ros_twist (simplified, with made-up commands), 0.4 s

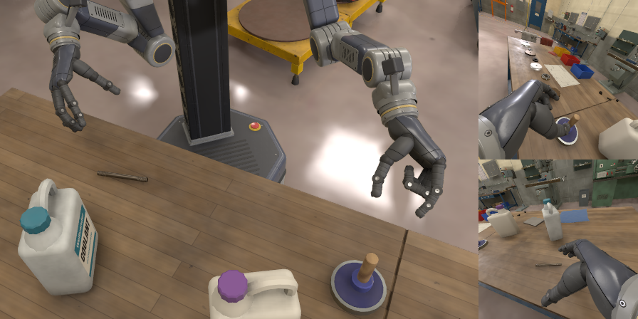R 333 -325 119, 51 51 -70, 73 -68 3, 96, tips 15 -12 123, 21 106 124, 4 106 125, -13 107 122, -28 104 102. L 765 112 161, 54 -66 -53, -79 -62 -3, 37, tips 15 -11 124, 15 -82 125, 7 -44 74, -10 -41 66, -22 -39 59. Camera 1066 -250 705, -63 20 -75, 31 95 -1

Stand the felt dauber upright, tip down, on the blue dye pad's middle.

right_twist: {linear: {x: 0.000, y: 0.000, z: 0.000}, angular: {x: 0.00, y: 0.00, z: 0.00}}
right_gripper: {position: 0.096}
right_thumb: {thumb_x: 0.000, thumb_y: 0.000, thumb_z: 0.000}
right_index: {index_x: 0.000, index_y: 0.000, index_z: 0.000}
right_middle: {middle_x: 0.000, middle_y: 0.000, middle_z: 0.000}
right_ring: {ring_x: 0.000, ring_y: 0.000, ring_z: 0.000}
right_little: {little_x: 0.000, little_y: 0.000, little_z: 0.000}
left_twist: {linear: {x: -0.003, y: 0.002, z: 0.004}, angular: {x: 0.00, y: 0.00, z: 0.00}}
left_gripper: {position: 0.036}
left_thumb: {thumb_x: 0.000, thumb_y: 0.000, thumb_z: 0.000}
left_index: {index_x: 0.000, index_y: 0.000, index_z: 0.000}
left_middle: {middle_x: 0.000, middle_y: -0.002, middle_z: 0.003}
left_ring: {ring_x: 0.000, ring_y: 0.000, ring_z: 0.000}
left_little: {little_x: 0.000, little_y: 0.000, little_z: 0.000}
